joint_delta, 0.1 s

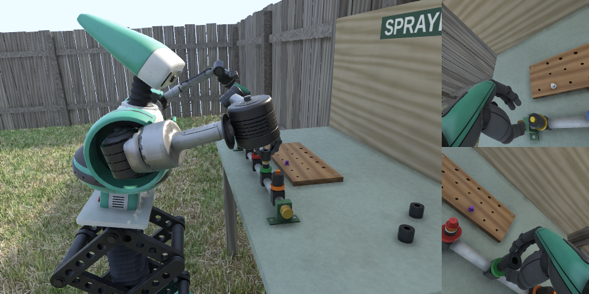R joints 116 19 -90 113 -115 91 -89, 460 60 150, 4 -2 -100, 100 5 4, 28, tips 15 25 124, 24 68 125, 6 68 126, -10 42 56, -22 42 51. L joints 123 97 -86 113 75 -85 37, 459 476 214, 0 -1 -100, -92 -38 0, 30, tips 15 -24 124, 24 -69 126, 6 -69 126, -10 -40 66, -22 -39 60. Torso joints 179. Base. Camera 217 -891 485, 9 95 -31, 99 -11 -5

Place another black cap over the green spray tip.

R486502483509479490514485t500511498i499496499m500495498r500500500l500500500 L500500500500500500500499t500500500i500500500m500500500r500500500l500500500 B500500500
